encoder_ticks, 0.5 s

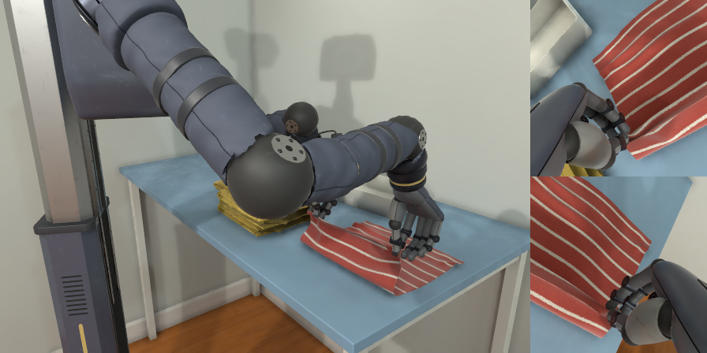R joints 38 41 -53 95 49 -73 15, 509 -212 76, -29 -15 -94, 85 42 -33, 0, tips 16 45 122, 24 57 125, 4 55 124, -12 51 122, -27 53 109. L joints 20 2 -51 101 -1 -108 75, 410 -12 75, -28 -14 -95, -85 -42 31, 0, tips 16 -46 121, 22 -58 125, 5 -54 123, -13 -52 122, -27 -55 109. Torso joints 803. Base. Camera 173 -854 442, 13 94 -30, 99 -15 -2
2476,2515,1449,3125,2601,1217,2219,0,16,45,122,24,57,125,4,55,124,-12,51,122,-27,53,109,2277,2075,1472,3198,2032,820,2903,0,16,-46,121,22,-58,125,5,-54,123,-13,-52,122,-27,-55,109,803,0,0,2048

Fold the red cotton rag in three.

2508,2474,1436,3064,2608,1185,2201,0,19,68,110,20,40,118,5,49,121,-12,51,122,-27,53,109,2288,2075,1509,3172,2073,832,2878,1,18,-67,110,20,-42,118,5,-50,121,-13,-52,122,-27,-54,109,803,0,0,2048
